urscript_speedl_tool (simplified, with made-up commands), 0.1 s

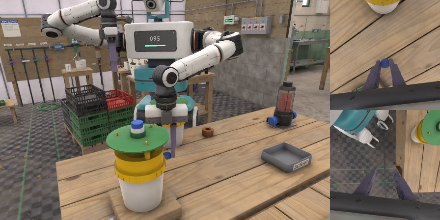R -227 150 982, 0 100 0, 30 0 -95, 54. L -4 388 655, -1 100 -1, 100 1 5, 26. Base. Camera 452, -1 34 94, 100 3 0

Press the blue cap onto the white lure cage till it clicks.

right: speedl(in_tool([0.000, 0.000, 0.000, 0.00, 0.00, 0.00]), a=5)
right: rq_move(148)
left: speedl(in_tool([0.064, 0.008, -0.224, 0.00, 0.00, 0.00]), a=5)
left: rq_move(255)
set_base([0.000, 0.000, 0.00])
